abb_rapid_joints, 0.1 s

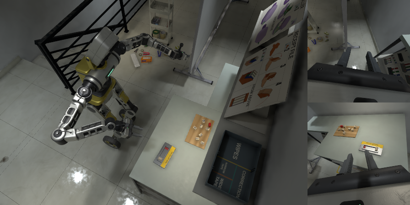R joints 72 87 -73 130 -119 40 34, 467 -271 233, 76 31 -57, 38 -93 0, 36. L joints 29 67 -38 84 -164 75 89, 470 627 84, 29 76 -58, 93 -36 0, 46. Torso joints 406. Base. Camera 791 -692 1439, -24 46 -85, 91 41 -3
T_ROB_R: MoveAbsJ [71.8,86.8,-72.8,130.2,-118.7,40.1,34.2], vmax, fine, tool0;
T_ROB_R: g_MoveTo 35.7;
T_ROB_L: MoveAbsJ [29.3,67.1,-38.3,83.9,-164.4,74.7,89.4], vmax, fine, tool0;
T_ROB_L: g_MoveTo 45.5;
Set_torso [406.1];
Set_base [0.0,0.0,0.0];

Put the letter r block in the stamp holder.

T_ROB_L: MoveAbsJ [29.5,66.9,-38.3,83.7,-164.5,74.7,89.3], vmax, fine, tool0;
Set_base [0.1,0.0,-5.7];
